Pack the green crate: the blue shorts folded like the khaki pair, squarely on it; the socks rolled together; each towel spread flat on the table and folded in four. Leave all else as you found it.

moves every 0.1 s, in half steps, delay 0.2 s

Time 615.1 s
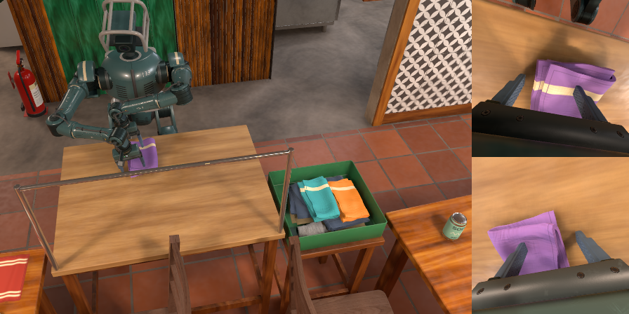C544 R392856599512598515404515478088e315808615 L385855630518598492596484522088e447784642

R501508502 L502506499
R501508502 L502508499
hold
R500508500
hold
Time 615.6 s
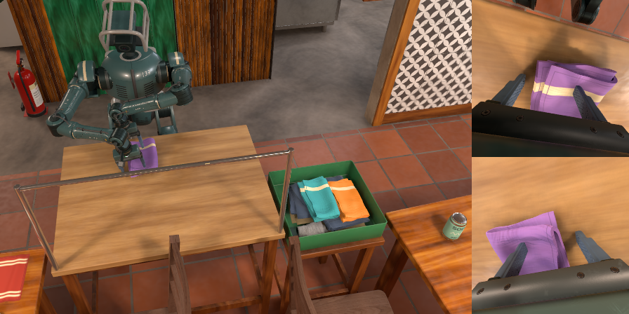C544 R392857599511598515404515478088e315808615 L385856630517598491596485522087e448784642

L502506499
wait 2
R503508500502500499493 L504506499500500497494
R506508501502500496500 L507506500
R509508503501500494490 L510506500501500494489
R512508504501500494500 L513506501
R512506504503500493492 L514504502503500493492
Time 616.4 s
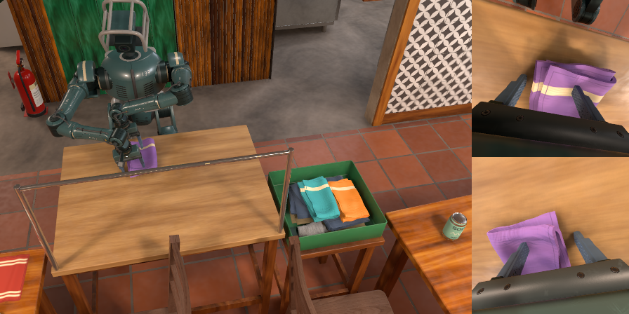C544 R393857599512598515404516478075e315808615 L386856630518598491596484522075e448784642

R515506504 L516504501503500493500
R512506504503500493493 L513504501503500493492
R515506504 L513506501500500493500
R512504504503498493490 L511504502500500493493
R514504502503498493490 L514504502501500492500
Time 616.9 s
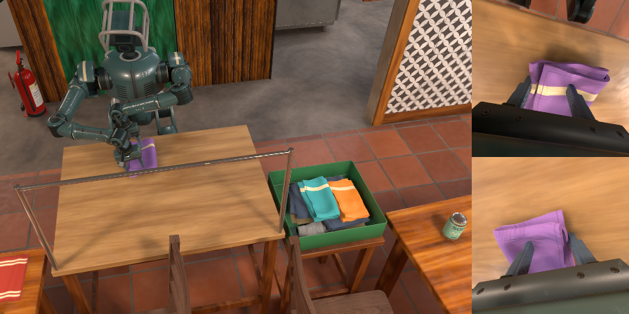C544 R395857600516597516404519479062e315809615 L388856630521597492596481522060e448784642

R509504503503500493494 L513504501503500493493
R509506503503500493500 L513506501503500493500
R509506503503500493494 L511504502501500492494
R511506502501500492500 L511504502503500491500
R509506503503500491492 L511504502503500491493
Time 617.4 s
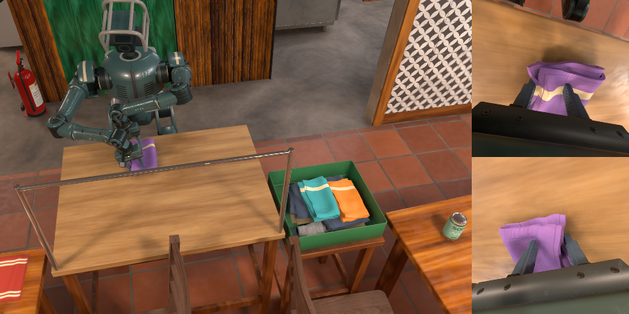C544 R397857600521596517405525479043e315811616 L390856630527596493595475521043e447784642

R511506502502500489500 L511506502502500489500
R509506503502500489493 L511504502502500489493
R512506504504500488500 L513506501502500486500
R511506502505500487493 L510504500504500485494
R511506502504498485500 L511504502504500485500
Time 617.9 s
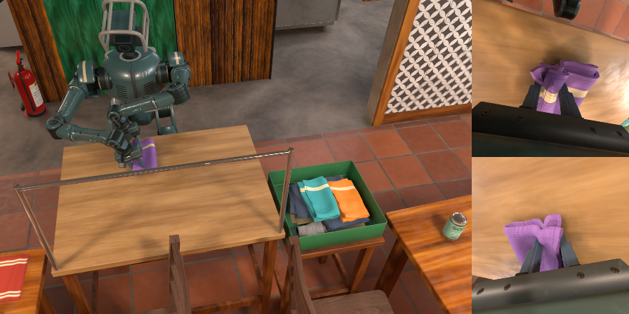C544 R399857601529594519408533480031e313813616 L392856631535594495592467521031e444783642

R508504501503500483493 L511504502504500485492
R511506502503500481500 L511504502503502481500
R511506502503500483490 L508504501503502483492
R511508502503500491490 L509506503503500491500
R508508501502500496492 L511508502502500496491
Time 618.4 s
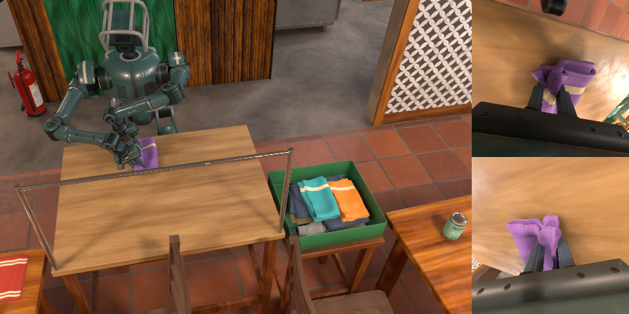C544 R400857601542588522413546481017e309817618 L393856631548588497587454519017e437784642

R508510501 L511508502502500499500
R507510500500500500493 L508506501502500499492
R506510498501500502493 L507506503502500499492
R503510498501500502493 L504506502502500499493
L504506502
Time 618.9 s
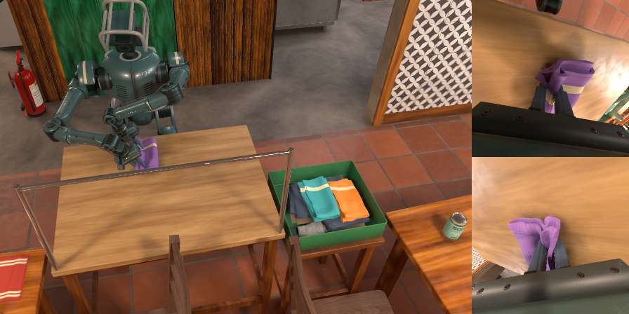C544 R402857602544587523414548481014e309818618 L395856631549587498586452519014e438784642

hold
L504508502501500502500
hold
hold
hold
hold
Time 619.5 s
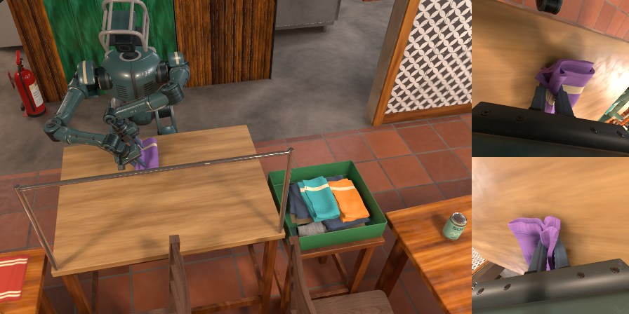C544 R402857602544587523414548481013e309818618 L395856631549587498586453519014e438784642

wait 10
R502504499498500501500 L504500502
R503498498 L504494502
R504490499498502504500 L504486502501500502500
R506480501 L504478502502500503500
R507474500498500504500 L507472503
R507474500500500503500 L508472501500500503500
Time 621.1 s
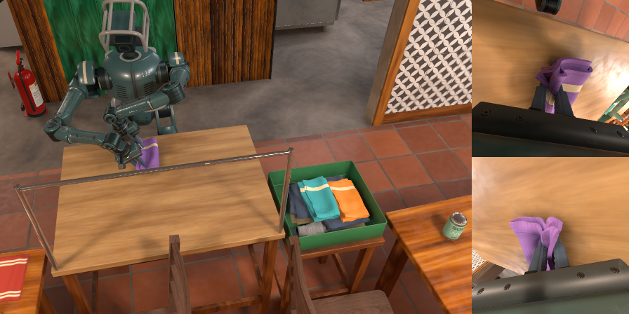C544 R402854602542588522413546481013e310816617 L396854632548588498587454519014e440782642

R510474500500500503500 L508472501500500503500
R510474500500500503500 L511474502500500503500
R513474501500500503500 L512476504500500503500e519476509
R514476502500500503500 L514476502500500503500e518470512
R514480502 L511480502500500503500e512470511
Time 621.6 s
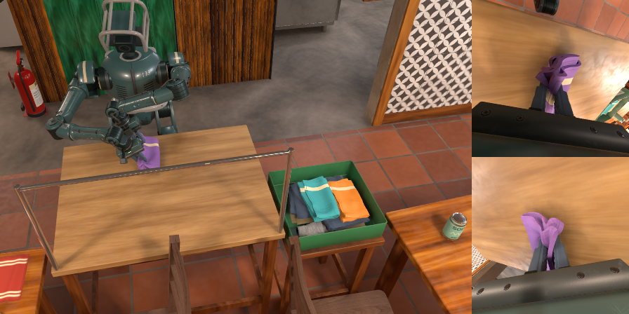C544 R405848602539589521412543480012e314812616 L398847632545589498588456519014e445777644

R511488502498502501500 L509486503e510474510
R506494501 L506494501501500502500e505484507
R501498502498500501500
hold
hold
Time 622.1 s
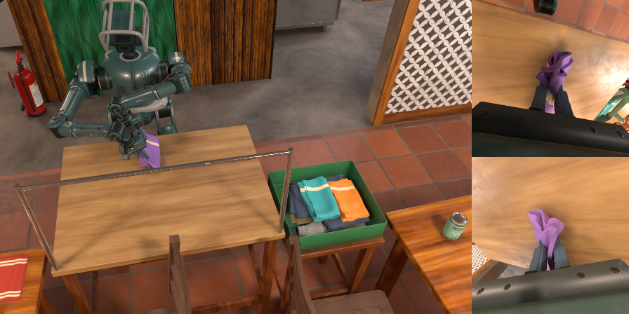C544 R407844603538590520411542481012e316810615 L400843633544590498588457519014e447772646

R506492501 L504490502498500501500
R511480502500500503500 L509480503498500504500
R517464503499500506500 L515466504497500507500
R518456505500500507500 L518458505497500507500
R518450505499498506500 L517450503497498507500
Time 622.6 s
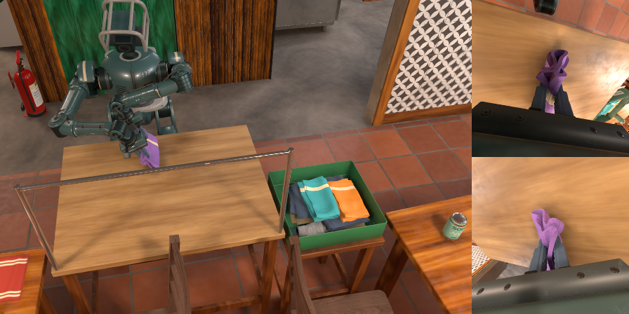C544 R409841603536591520410540480012e320807615 L402840633541591497589460519014e450770647

R517448503499500506500 L517450503499498506500
R516446501499500506500e527460501 L517448503499500506500
R514448502e523462501 L514448502
R509458503500500503500e518470502 L511456502500500503500e514472520
R506470501500500503500 L506468501e507470517
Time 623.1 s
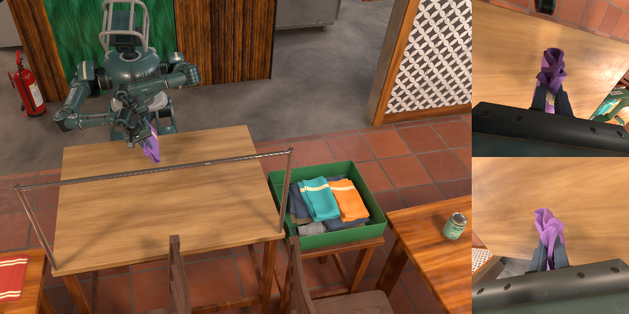C544 R413827604532593520409536480012e327798614 L406826634537593495591465520014e458765652

R503484500 L503484500e502482510
Le501494504
hold
hold
hold
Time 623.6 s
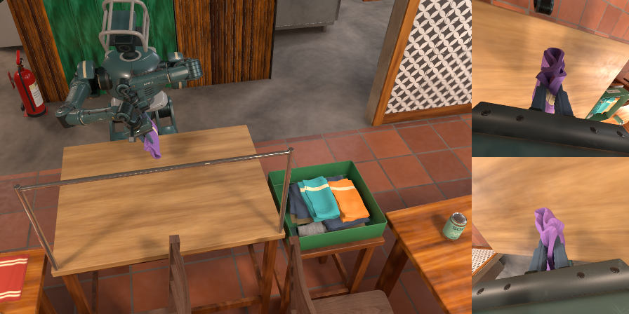C544 R414823604531593520408534480012e329795615 L407822634536593495592465520014e459760655

hold
hold
hold
hold
hold
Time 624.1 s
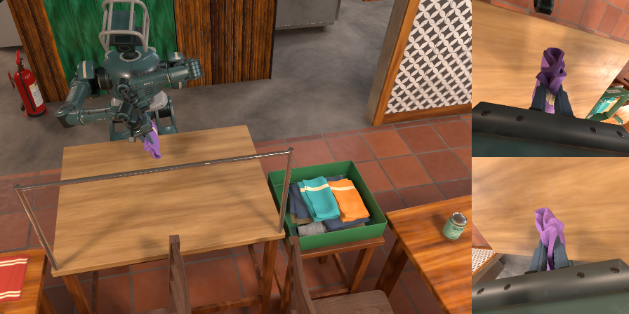C544 R414823604531593520408535480012e329795615 L407822634536593495592465521014e459760655

hold
B500501500
B499503500
B499507500
B498513500
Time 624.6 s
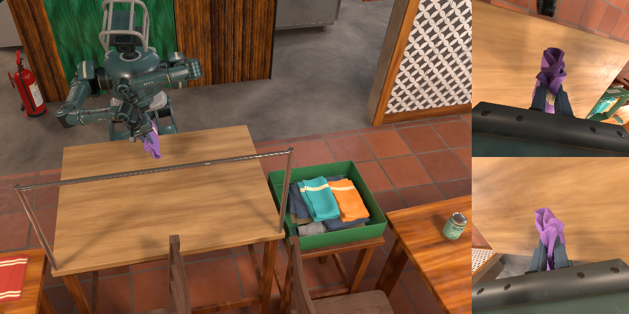C544 R414823605531593520408535480012e329795615 L407822634536593495591465520014e459760655

B497518499
L503500500500500503500 B495522499
B495525499
B494529499
L500500500500500500500 B494533499
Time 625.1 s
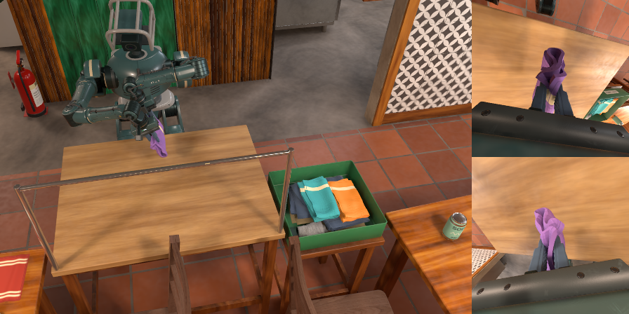C544 R423823608531593520408535480012e338795619 L416822638536593495592466520014e469761659

B493535499
B493537499
B493538499
B493539499
B493539499
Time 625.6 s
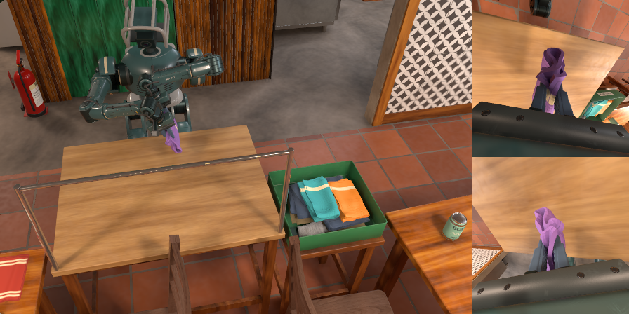C544 R440823616531593520408535480012e355795626 L433822646536593495592466520014e485761666

B493538499
B493537499
B493536499
B493534499
B494530499
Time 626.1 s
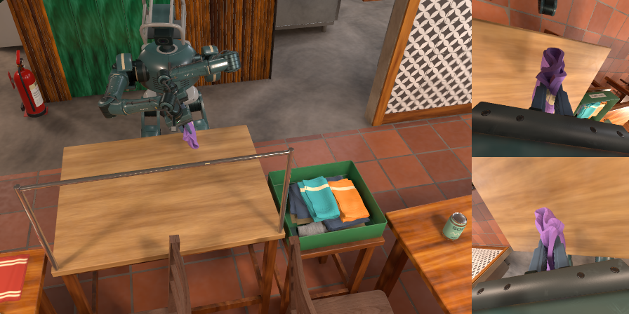C544 R458823623531593519408534480012e373795634 L451822653536593495592466520014e504760673

R500500500 B495527499
B496523499
B496519500
B497514500
B498509500
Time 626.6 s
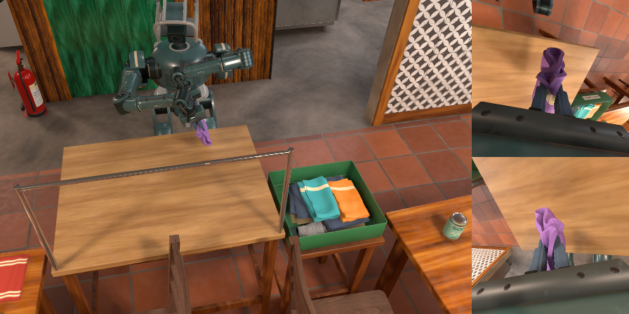C544 R470823629531593519408534481012e385795640 L464822659536593495592466520014e516760679

B499505500
hold
B500503500
B500506500
B500510500
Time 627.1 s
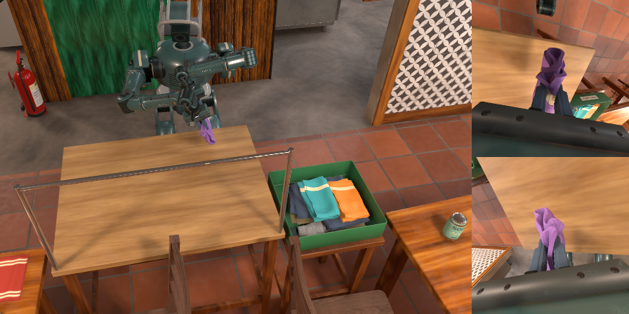C544 R473823630531593519408535481012e388795641 L466822660536593495592466520014e519761680

B500513501
B500516501
B500519501
B500522501
B501525501
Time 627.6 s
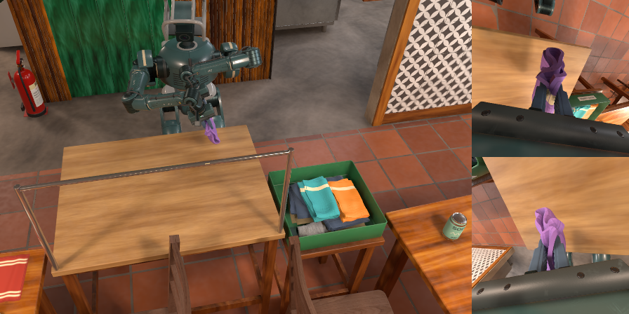C544 R480823631531593519408535480012e395795642 L473822661536593495592466520014e526760681

B501527501
B500529502
B500531502
B500533502
B500535502
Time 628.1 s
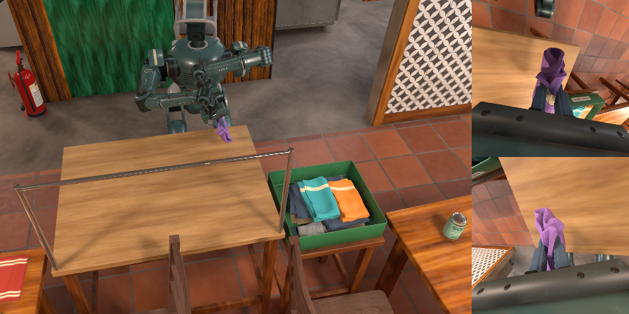C544 R495823635531593520408535480012e410795645 L488822664536593495592466520014e540761685

B500537502
B500538502
B500539502
B500540502
B500541502
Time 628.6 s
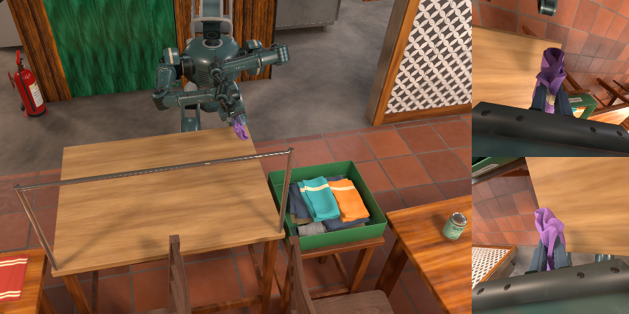C544 R514823639531593520408534479012e429795649 L507822669536593495592466521014e559761690

B500541502
B500541502
B500541502
B500541502
B500541503
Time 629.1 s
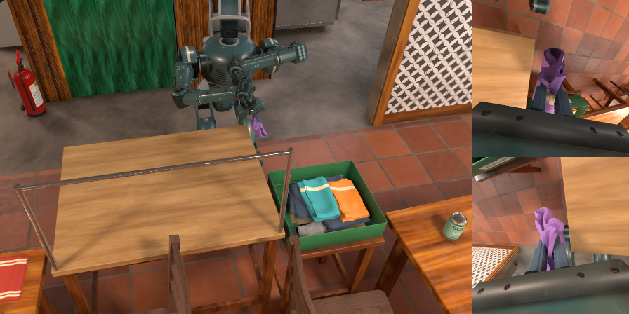C544 R536823644530593520409534479012e451795653 L529822674536593495592466521014e581761695

B501540503
B501539502
B500537501
B500536502
B500534502
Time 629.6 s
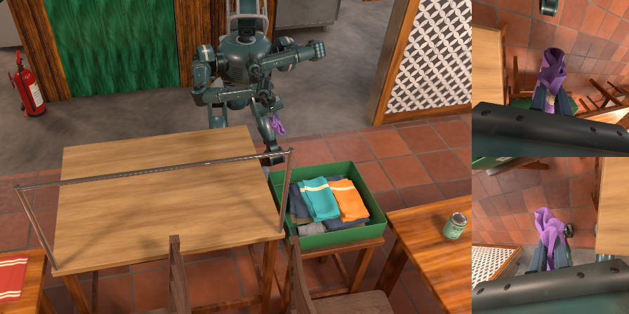C544 R557823649530593520409534478012e472795657 L550822678536593496591466522014e601761700

B500532502
B500530501
B500528502
B500526502
B500523501
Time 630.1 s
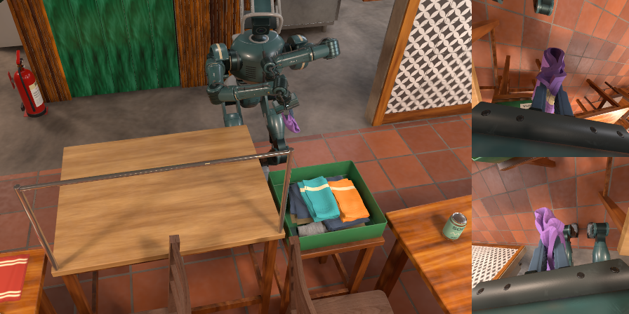C544 R574823653530593520409534477012e489795661 L566822683536593496591466523014e618761705

B500520501
B500517501
B500514501
B500511500
B500508500
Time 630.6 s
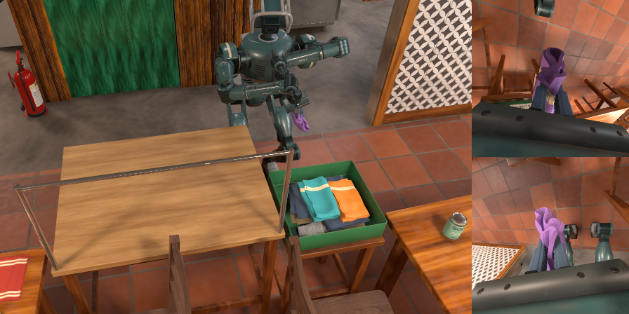C544 R584823656530593521409534477012e499795663 L576822685536593496591466523014e628761707

B500505500
B501502501
B506503501
B515506502
B526511504
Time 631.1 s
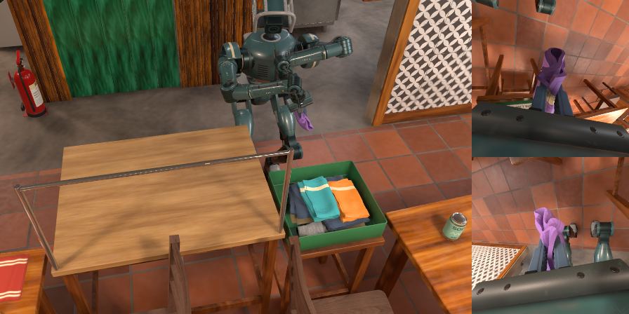C544 R587823656530593521409535477012e502795663 L579822686536593496591466523014e631761708

B537516506
B546520508
B552523509
B558525510
B561527510
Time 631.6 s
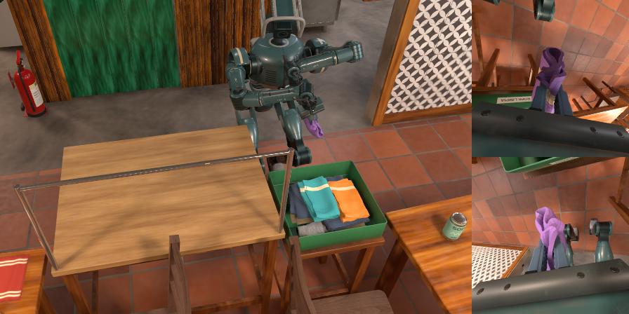C544 R603823640530593521410534475012e517795645 L594822669536593497591466525014e645761693

B563528510
B563528511
B561527511
B558525510
B552523508
